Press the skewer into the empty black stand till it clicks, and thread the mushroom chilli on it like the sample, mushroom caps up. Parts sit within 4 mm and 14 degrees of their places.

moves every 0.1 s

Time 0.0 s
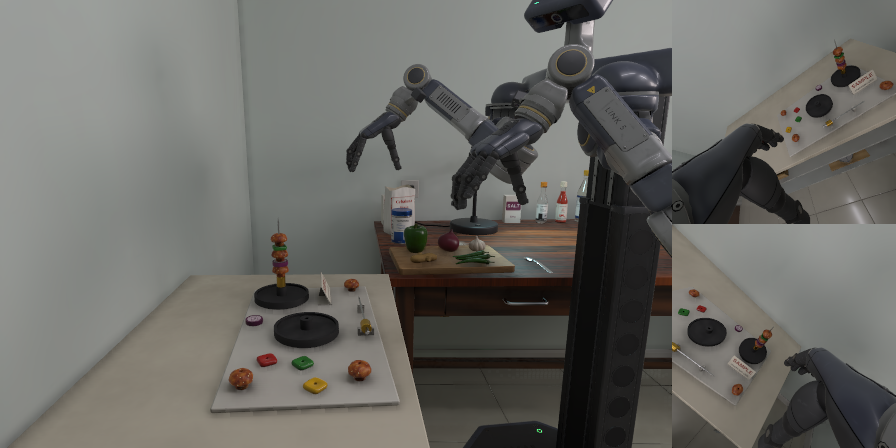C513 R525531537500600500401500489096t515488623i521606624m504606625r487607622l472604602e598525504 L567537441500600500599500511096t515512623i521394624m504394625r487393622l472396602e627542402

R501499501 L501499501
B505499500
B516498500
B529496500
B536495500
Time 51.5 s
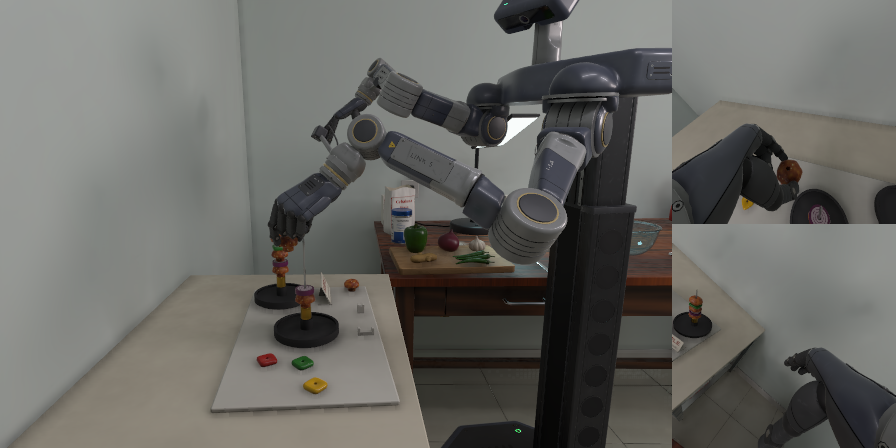C513 R508519605500600500401500489096t515488623i521606624m504606625r487607622l472604602e541487541 L479554455473591533578500563019t515478624i515432625m506456564r490458556l479459551e574544418

L517474539500504500500m500499499r500498499l500499499
L513486530500503500500
L509495519501502500500
L505501509501502499500
L502503502
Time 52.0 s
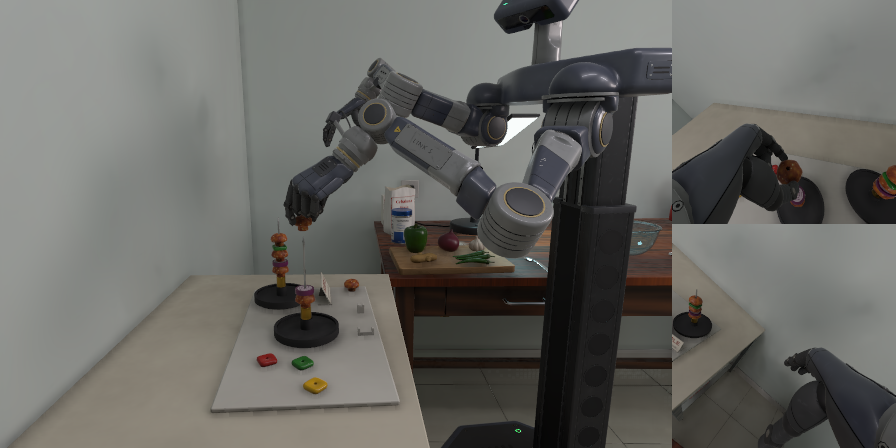C513 R508519606500600500401500489096t515488623i521606624m504606625r487607622l472604602e541487541 L484550467475591534580499560020t515478624i515432625m506455563r490457556l478458551e571542421

L501502500
hold
hold
L502503500
L502507499499500501500
L502509499
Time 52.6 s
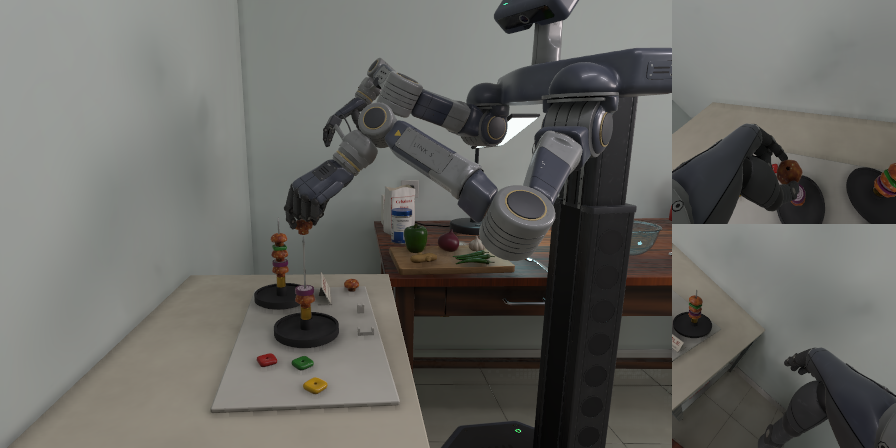C513 R508519606500600500401500489096t515488623i521606624m504606625r487607622l472604602e541487541 L484552467475591534580500559020t515478624i515432625m506455563r490457556l478458551e572544421

L501511500
L501518500e506508501
L501526500e509512501
L501534500e512518504
L501540500e515520506
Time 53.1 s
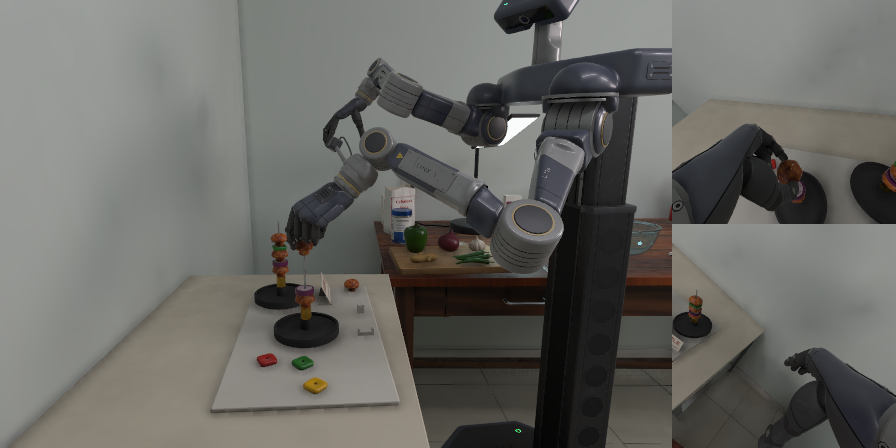C513 R508519606500600500401500489096t515488623i521606624m504606625r487607622l472604602e541487541 L484564466475591534580500559020t515478624i515432625m506455563r490457556l478458551e576550421

L501536501e513517506
L501527501e509513505
L501519500e506509503
L501514500e504506502
L501508500
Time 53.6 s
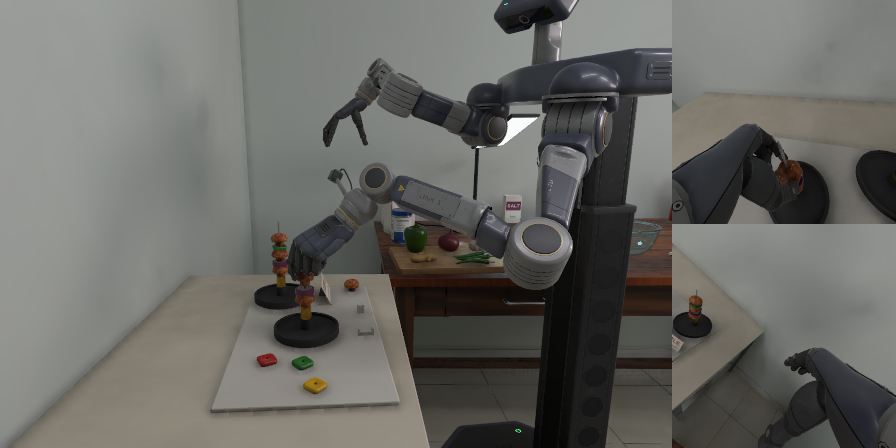C513 R508519606500600500401500489096t515488623i521606624m504606625r487607622l472604602e541487541 L484579466475591534580500559020t515478624i515432625m506455563r490457556l478458551e582557424

Lt499489498i502511497
hold
hold
Lt500490498i501508498
Lt500499501i500497502m500501502r500500501
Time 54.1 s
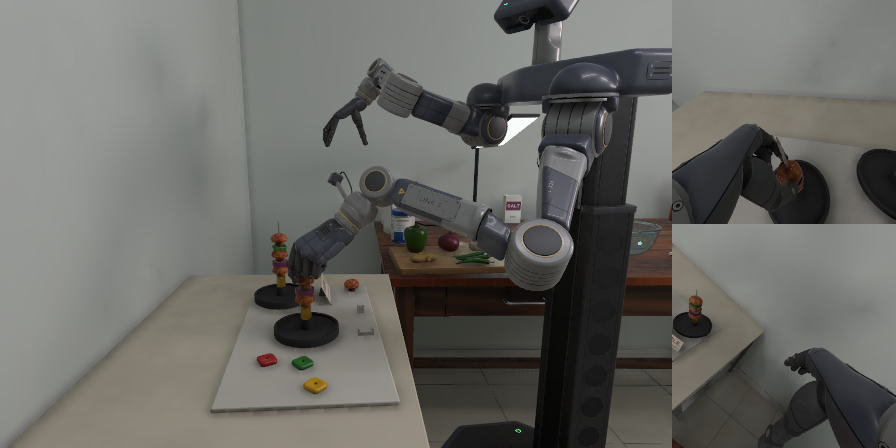C513 R508519606500600500401500489096t515488623i521606624m504606625r487607622l472604602e541487541 L484579466475591534580500559020t514478624i515433625m506455563r490457556l478458551e582557424

Lt500511502i499483502m500501505r500501502l500501501
Lt500524501i499468500m500501508r500502505
Lt501529499i500467497m500499507r500502505l501503505
Lt502522497m500500506r500502508l500500506
Lt501514497m500501504l501501506
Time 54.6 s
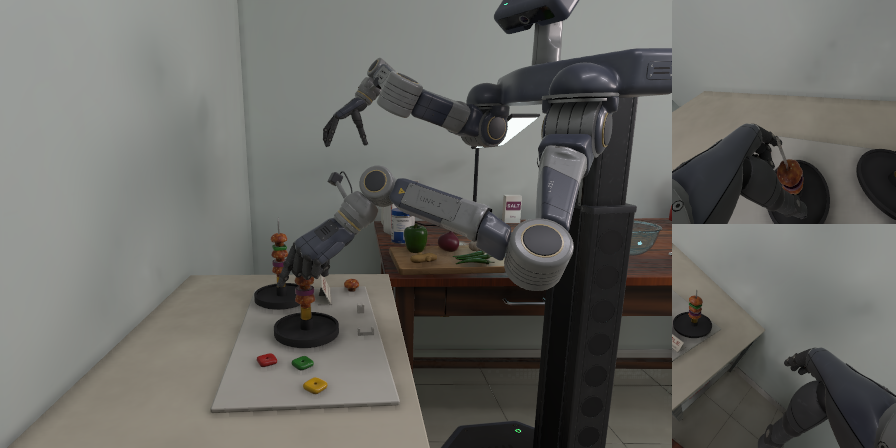C513 R508519606500600500401500489096t515488623i521606624m504606625r487607622l472604602e541487541 L484579466475591534580500559065t515506625i515397625m506455571r490459562l478461555e582557424

Lm500501503l500500504
Ll501501503
L504499498t500489501i500508502
L507498493i500511501
L510497488t500487501i500512501
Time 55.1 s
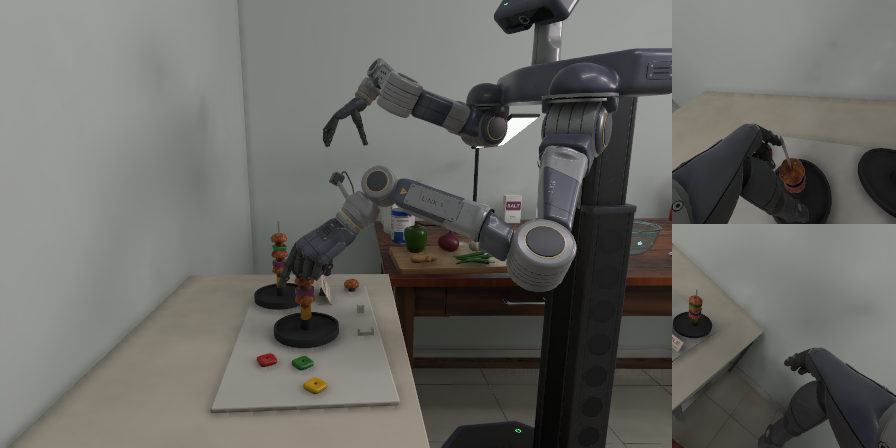C513 R508519606500600500401500489096t515488623i521606624m504606625r487607622l472604602e541487541 L485579465475591534580500559059t515503625i515402626m506456574r490460566l479461560e583558423

L512498486t500491497i500511495
L513504483t500490490i500512488
L513512480t501487483i501513483
L513518477i500506490e525508497
L513522477t499498499i500502498m500500499l500500499e525508498
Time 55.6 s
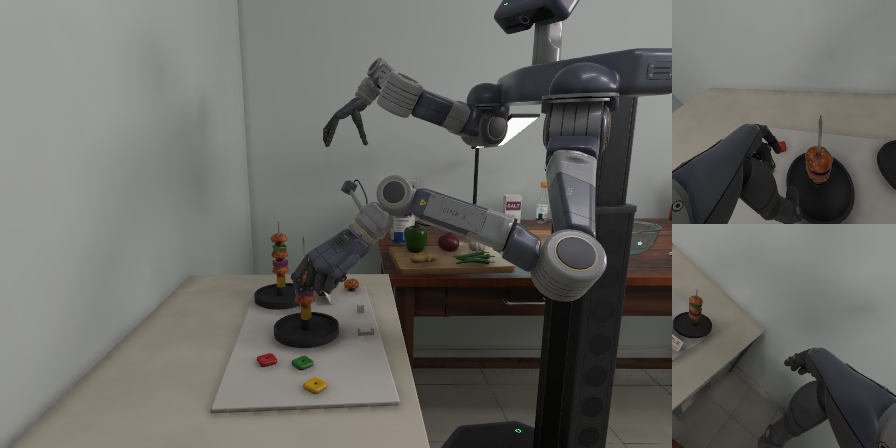C513 R508519606500600500401500489096t515488623i521606624m504606625r487607622l472604602e541487541 L491584455475591534580500559032t517485610i516421610m506456574r490460566l479461560e594561421

L513524476t499499497i500501497m499500500l500499500e525509501
L513524476t499499500i500502499m500500499l500499500e524509502
L512523478t500494497i501505498m500500498r500500498l500500498e521507503
L510521481t500492498i501507499m501500497r500500497l500500497e517506503
L508518485t500501499i500499499m500500501r500500501l500501500e512504503
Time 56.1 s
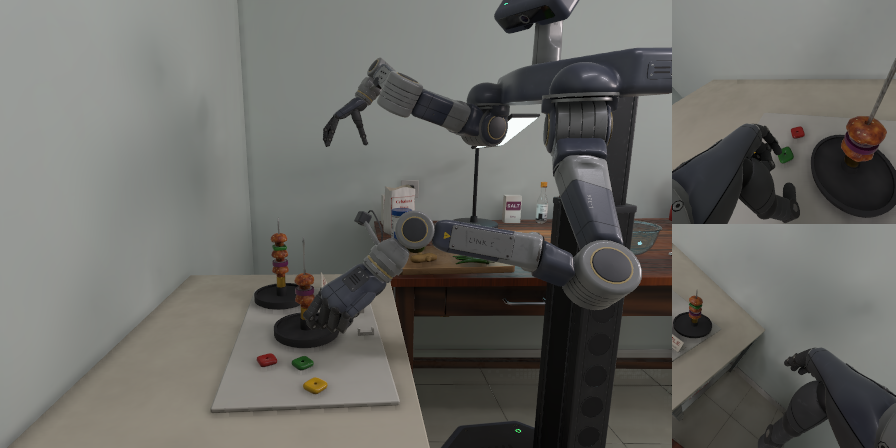C513 R508519605500600500401500489096t515488623i521606624m504606625r487607622l472604602e541487541 L497597442475591534580500559025t516481609i516426609m506456572r490460564l479461558e607566422

L506514491t500503498i499496499l500500502
L503509496i499495499r500500502l500500502
L502507499i500498499
L501504500
L501502500
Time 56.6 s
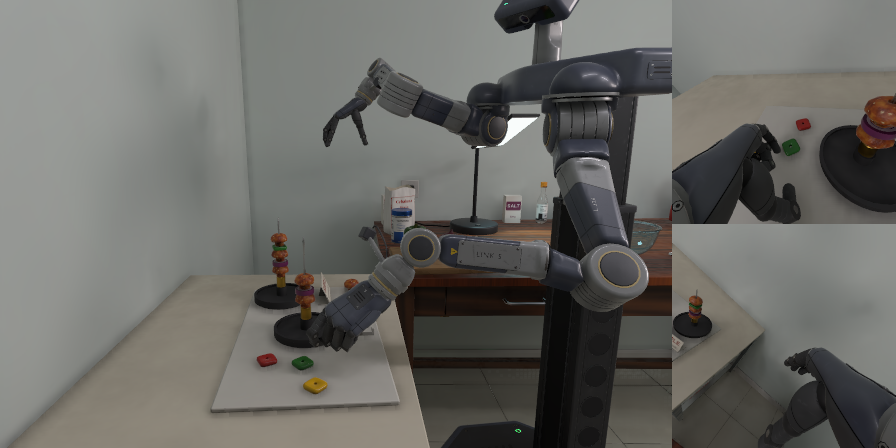C513 R508519605500600500401500489096t515488623i521606624m504606625r487607622l472604602e541487541 L498602439475591534580500559030t516484607i516422607m506456574r490460566l478461559e610567423

hold
L501500500
hold
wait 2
L501511500
L501522500
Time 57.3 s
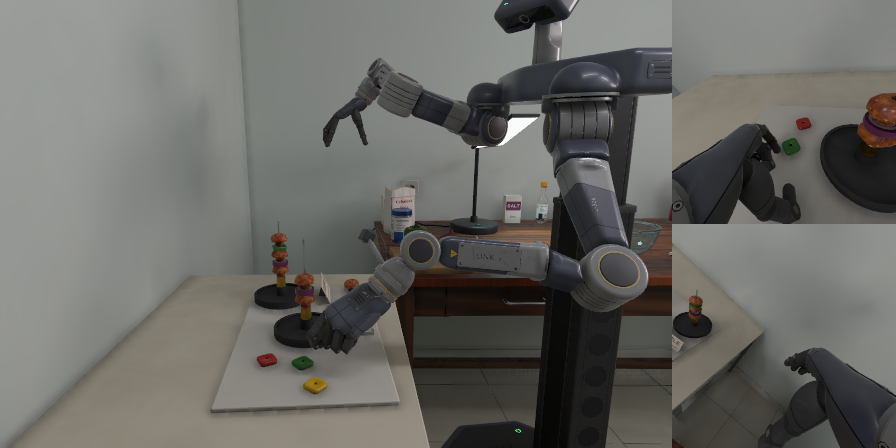C513 R508519605500600500401500489096t515488623i521606624m504606625r487607622l472604602e541487541 L498605439475591534580500559030t516484607i516422607m506456574r490460566l478461559e610568424

L500522501
L498517501
L493510502e491498498
L489503503
L489498504
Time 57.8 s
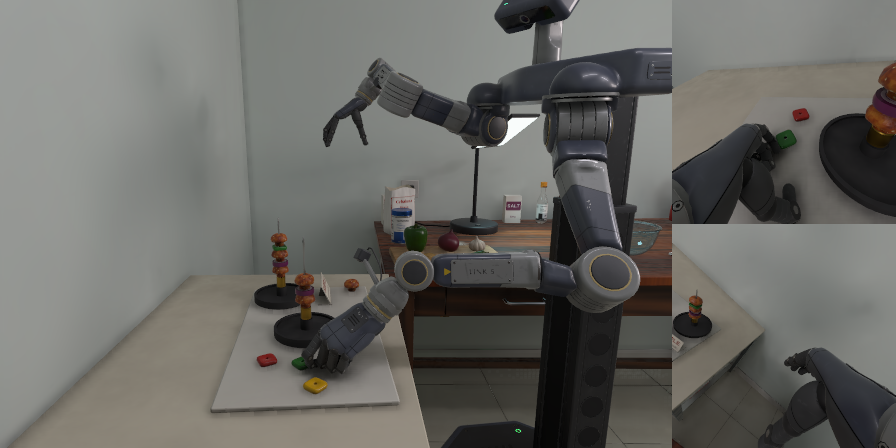C513 R508519605500600500401500489096t515488623i521606624m504606625r487607622l472604602e541487541 L495613440475591534580500559030t516484607i516422607m506456574r490460566l478461559e608569425

L490496503
L495487502
L500478501
L501476500
L500480500
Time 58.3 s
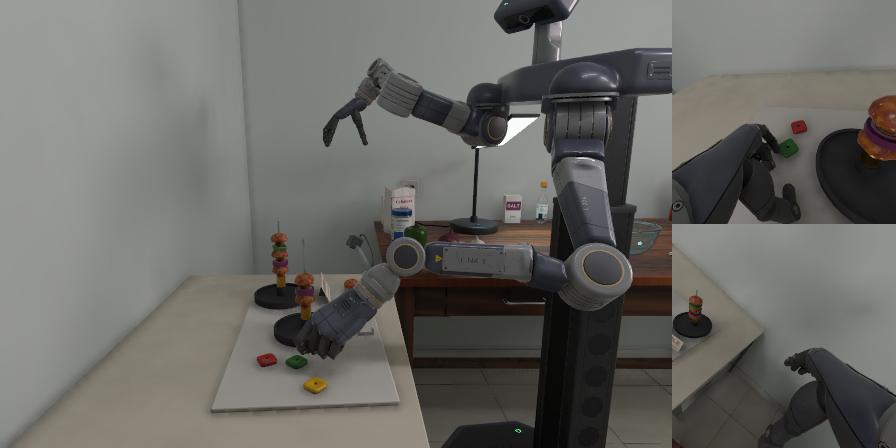C513 R508519605500600500401500489096t515488623i521606624m504606625r487607622l472604602e541487541 L493605440475591534580500560030t516484607i516422607m506456574r490460566l478461559e605567423

L500486501
L500492501
hold
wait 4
L501500500
hold
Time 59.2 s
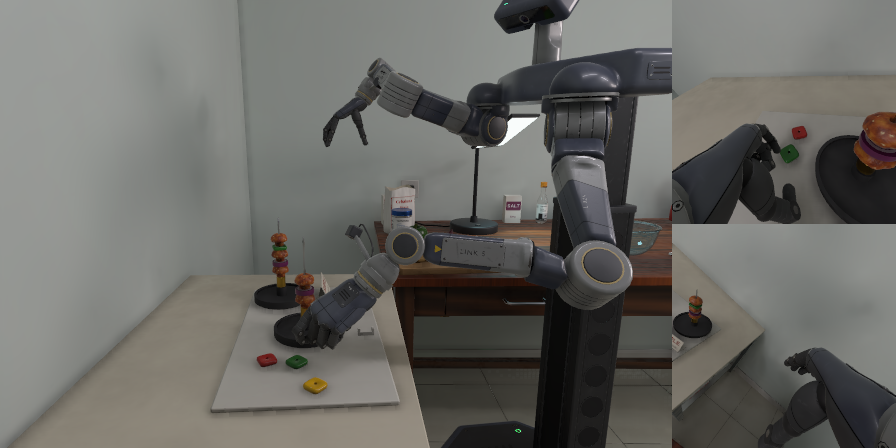C513 R508519605500600500401500489096t515488623i521606624m504606625r487607622l472604602e541487541 L492601440475591534580500559030t516484607i516422607m506456574r490460566l478461559e604566423

hold
hold
L501491500e497495495
L501485500500499500500e496493493
L502492498500496500500
L502503497500493500500
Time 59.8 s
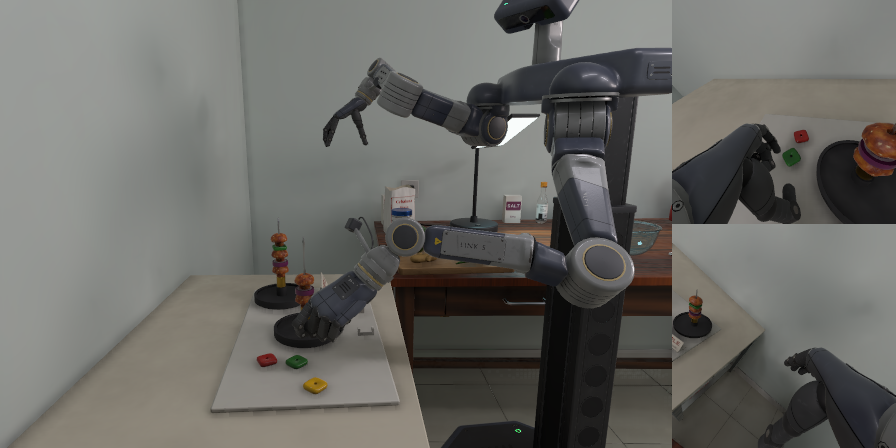C513 R508519605500600500401500489096t515488623i521606624m504606625r487607622l472604602e541487541 L492598440474591533579500562030t516484607i516422607m506456574r490460566l478461559e603565421

L502509498500493500500
L501510499500495500500
L501507499
L501504500
hold
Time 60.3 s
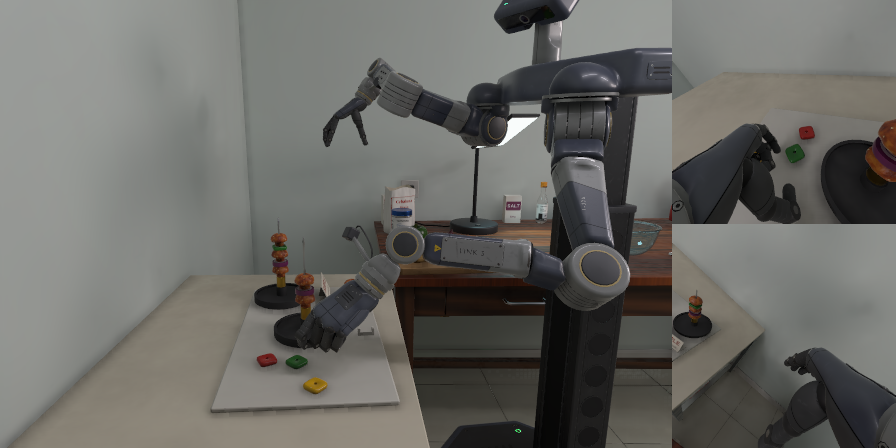C513 R508519605500600500401500489096t515488623i521606624m504606625r487607622l472604602e541487541 L493602439472591531574500567030t516484607i516422607m506456574r490460566l478461559e604567424

hold
hold
L501510501
L501520501
L501522501
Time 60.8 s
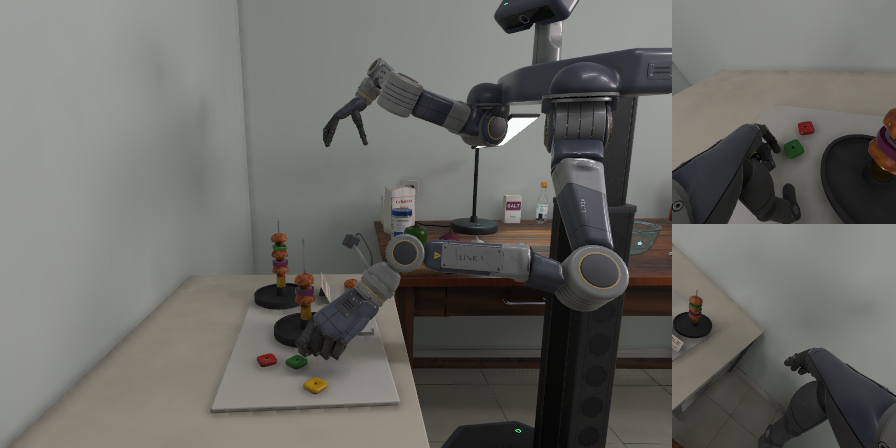C513 R508519605500600500401500489096t515488623i521606624m504606625r487607622l472604602e541487541 L493607439472591531574500567030t516484607i516422607m506456574r490460566l478461559e605569426

L501519501500499500500e500502504
L497511504
L493502506
L493497505
L496493503
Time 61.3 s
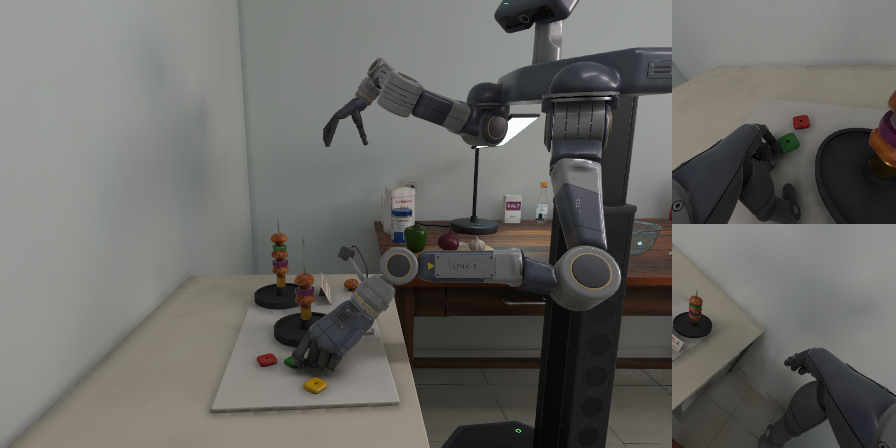C513 R508519605500600500401500489096t515488623i521606624m504606625r487607622l472604602e541487540 L490612441472591531573499568030t516484607i516422607m506456574r490460566l478461559e602569427

L499484501
L500476501
L501477501
L500483501
L500490501
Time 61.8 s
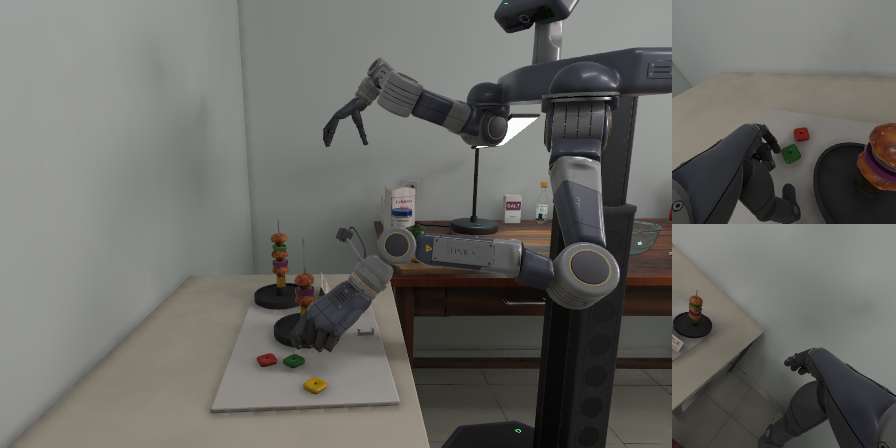C513 R508519605500600500401500489096t515488623i521606624m504606625r487607622l472604602e541487540 L490603441472591531573500568030t516484607i516422607m506456574r490460566l478461559e600567425

L500495501
hold
hold
L501499500
hold
L501497500e499497496
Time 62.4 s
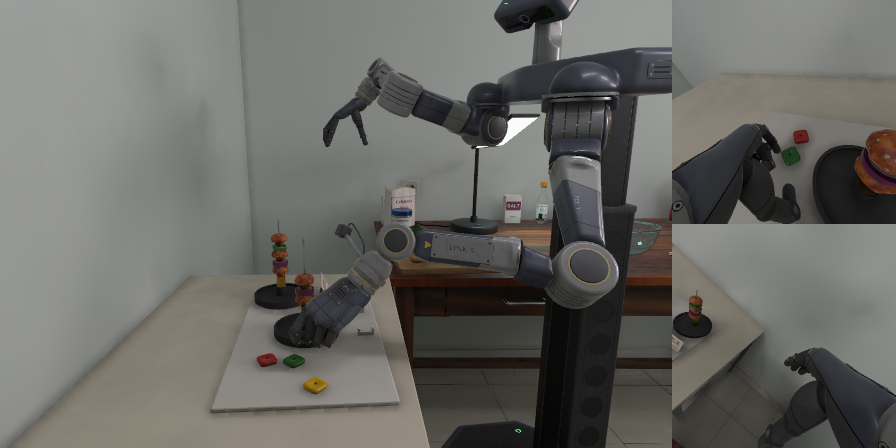C513 R508519605500600500401500489096t515488623i521606624m504606625r487607622l472604602e541487540 L489602441472591531573499568030t516484607i516422607m506456574r490460566l478461559e600567425

L501491499e497495494
L499485497500499500500e495494494
L494491490500497500500e492494496
L490501483500495501500e491495498
L490507484500495501500
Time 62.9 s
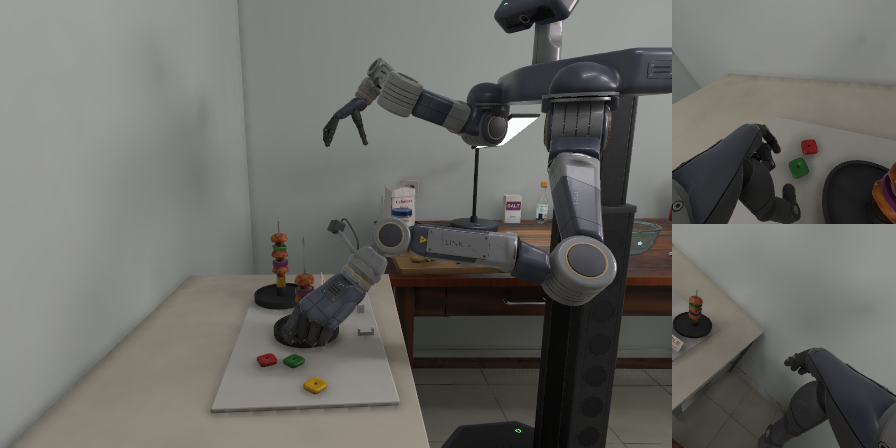C513 R508519605500600500401500489096t515488623i521606624m504606625r487607622l472604602e541487541 L486599436470591530570500572030t516484607i516422607m506456574r490460566l478461559e597564423

L493508490500497500500
L496506496
L499503500500499500500
L501501501
hold
hold
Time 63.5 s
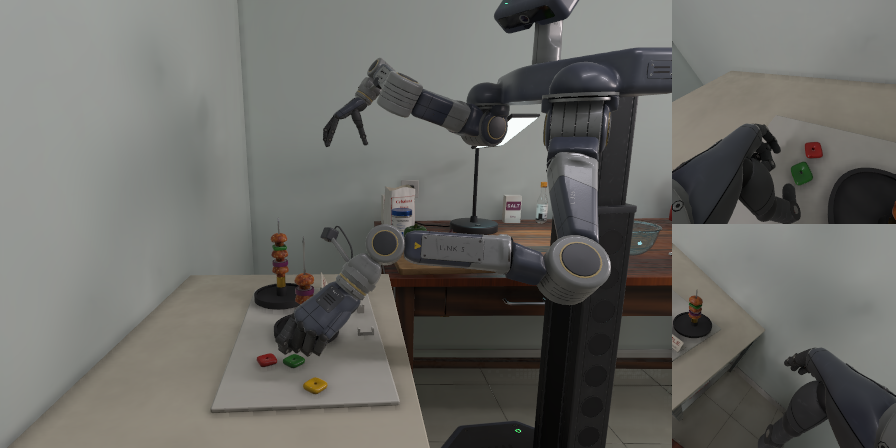C513 R508519605500600500401500489096t515488623i521606624m504606625r487607622l472604602e541487541 L484602434469591529568499573030t516484607i516422607m506456574r490460566l478461559e596564423

L496507505
L491514510
L489518511
L492519509
L496516506
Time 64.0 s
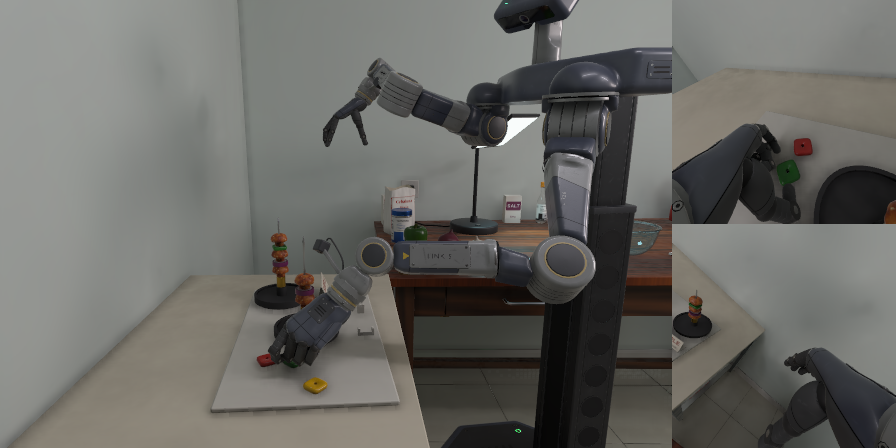C513 R508519606500600500401500489096t515488623i521606624m504606625r487607622l472604602e541487540 L480609438470591529568499573030t516484607i516422607m506456574r490460566l478461559e592565426

L500511502
L501505500
L501502500
hold
hold
Lt501497499i501504500
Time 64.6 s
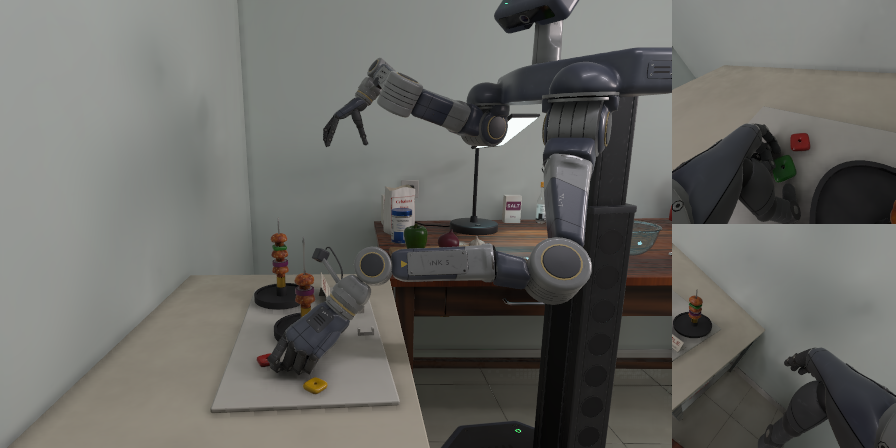C513 R508519606500600500401500489096t515488623i521606624m504606625r487607622l472604602e541487541 L479613438469591529568499573030t516484607i516422607m506456574r490460566l478461559e592566428

Lt501495499i501505500
L500500500
Lt500496500i500505500
Li500505500
hold
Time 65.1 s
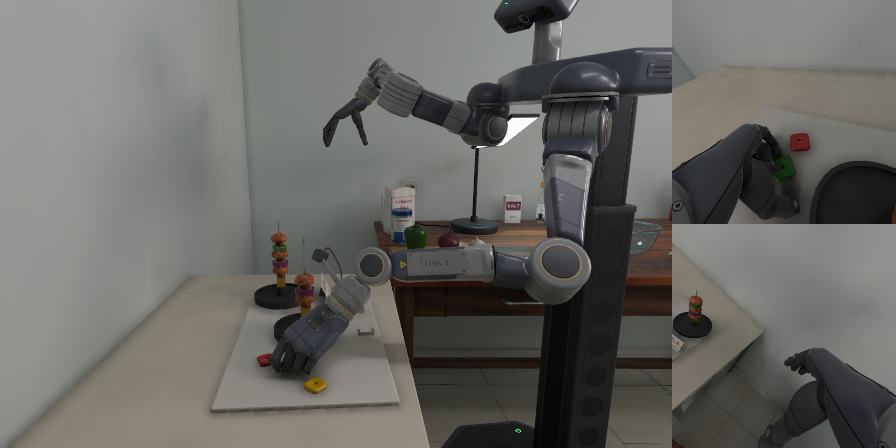C513 R508519605500600500401500489096t515488623i521606624m504606625r487607622l472604602e541487541 L479613438469591529568499573021t516478606i517429607m506456574r490460566l478461559e591566428

Lt500498500i500505500
Lt501497500i501505500
Lt500499500i500501500
Lt500497499i500502499m500500497r500500498l501500498
L501498501t500496499i500503498r500500497
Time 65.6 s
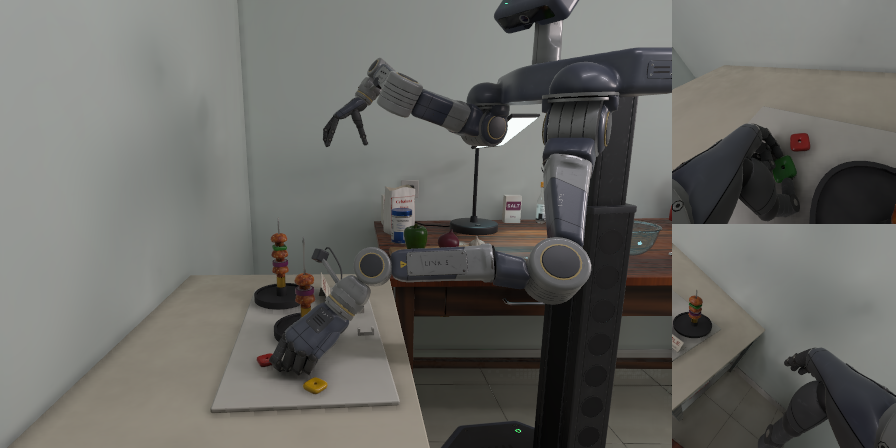C513 R508519605500600500401500489096t515488623i521606624m504606625r487607622l472604602e541487541 L479613438469591529568499573018t517477606i517432608m506456573r490460565l479461558e591566428

L501490501t500495499i501505498m500500497l501499497e499496495
L501480501500502501500i501506498m500500497r500500497e499493492
L501467505500506501500m500500497r500500497l501500498e498490489
L502457510500509500500m500500497l500500498e496486486
L503452514499511500500m500500497r500500497l500500498e493483485
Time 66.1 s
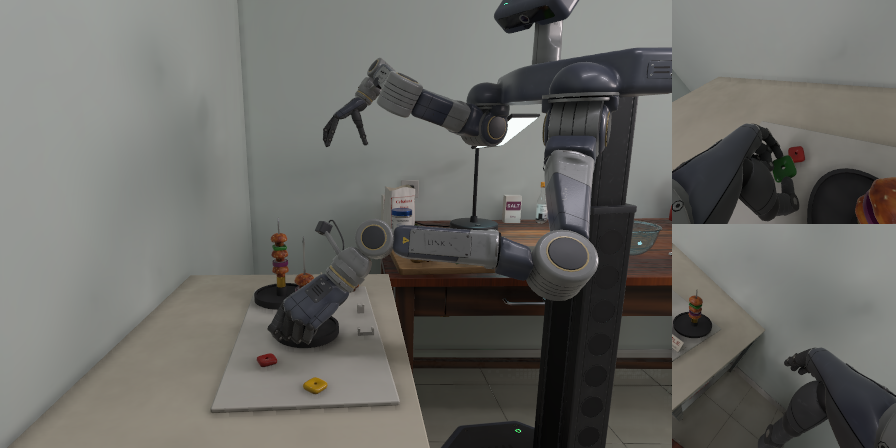C513 R508519605500600500401500489096t515488623i521606624m504606625r487607622l472604602e541487541 L480597441472590532575500566016t517476607i517432607m506456568r490460561l479460555e591562423

L503451517500512500500e491481485
L502450518500513500500m500500497r500499497l500499498e489479485
L502450519500515500500e487477486
L502450520500516500500t500496498m500500497l500499498e485475488
L502452521500516500500m500499498r499499498l500499498e484474491
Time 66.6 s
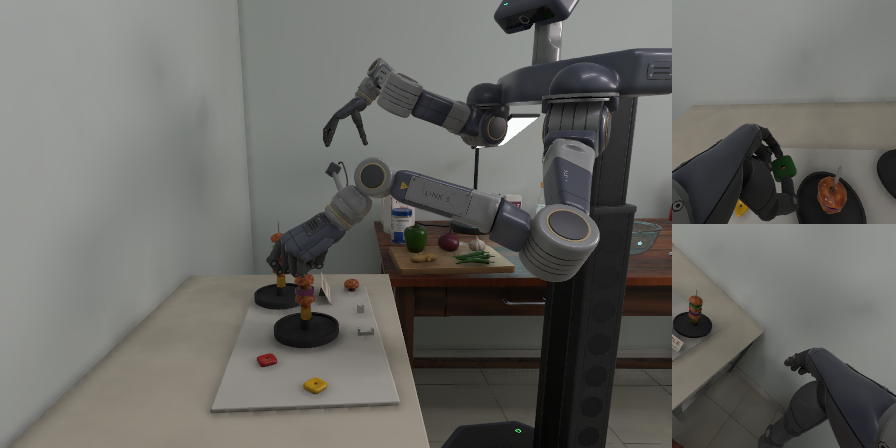C513 R508519605500600500401500489096t515488623i521606624m504606625r487607622l472604602e541487541 L481570451481591538590501544016t517475607i517432608m506456564r490459558l478459552e585550415

L503456526500517500500e483476494
L504462531500517500500e482479498
L504475532500516500500m500500499r500498499e484486502
L504488530500515500500e487493504
L503498519501511500500
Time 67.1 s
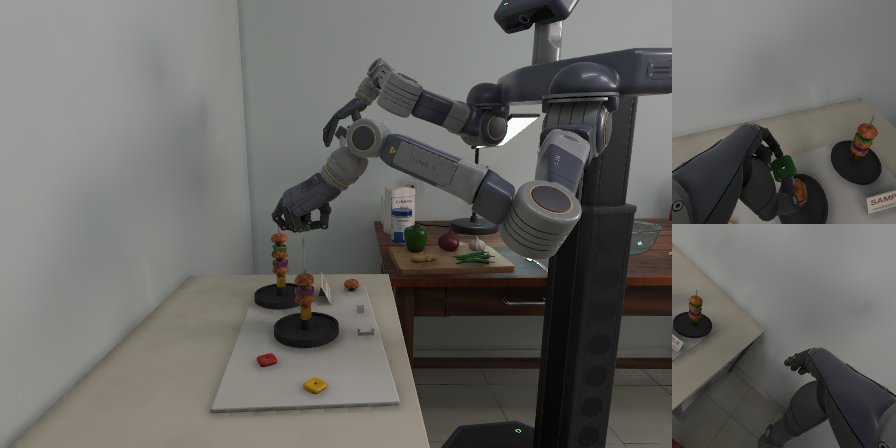C513 R508519606500600500401500489096t515488623i521606624m504606625r487607622l472604602e541487541 L483556467493591541599501515016t517475606i517432608m506455563r490457556l478458551e577541414

L502502508501506500500
L501504503500503500500
L501504501500501500500
hold
hold
hold
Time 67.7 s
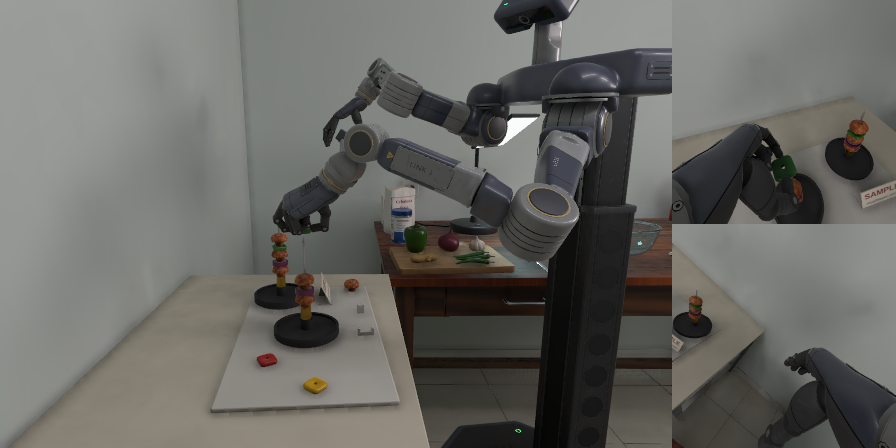C513 R508519605500600500401500489096t515488623i521606624m504606625r487607622l472604602e541487541 L483558468495591542599500511016t517475606i517432608m506455562r490457556l478458551e577542415

L501503500
L502508500
L502511500
L501513501
L501522501
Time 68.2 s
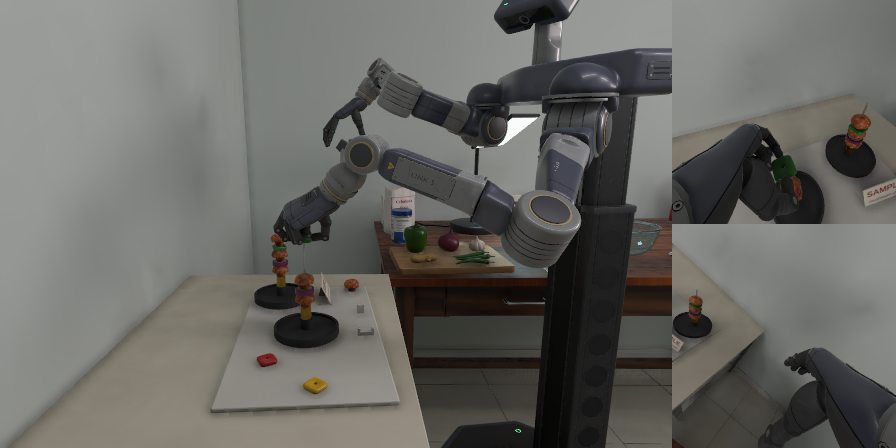C513 R508519605500600500401500489096t515488623i521606624m504606625r487607622l472604602e541487541 L483564468495591542599500511016t517475606i517432608m506455562r490457556l478458551e578545416

L501530500e507513505
L501530500e507512504
L501525501500500500500
L501519501
L501514501
